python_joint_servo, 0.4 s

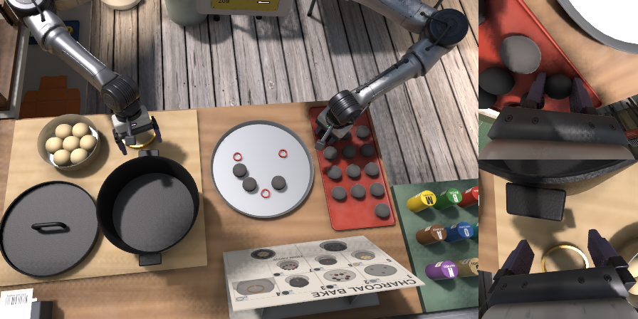R joints 94 66 -105 117 -107 58 -146, 510 -304 88, 38 16 -91, 39 -92 0, 94. L joints 95 56 -115 117 83 -70 17, 445 273 24, 0 -1 -100, -71 -71 1, 42. Torso joints 424. Base. Camera 951 -84 1075, -37 6 -93, 2 100 6
right.servo_j([1.647, 1.149, -1.836, 2.050, -1.875, 1.014, -2.546])
right.gripper.move(0.094)
left.servo_j([1.654, 0.975, -1.999, 2.045, 1.449, -1.226, 0.293])
left.gripper.move(0.042)
torso.move(0.424)
base.move(0.000, 0.000, 0.000)

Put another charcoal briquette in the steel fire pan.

right.servo_j([1.648, 1.149, -1.836, 2.048, -1.873, 1.015, -2.550])
left.servo_j([1.682, 0.930, -1.963, 2.025, 1.498, -1.266, 0.309])
left.gripper.move(0.032)
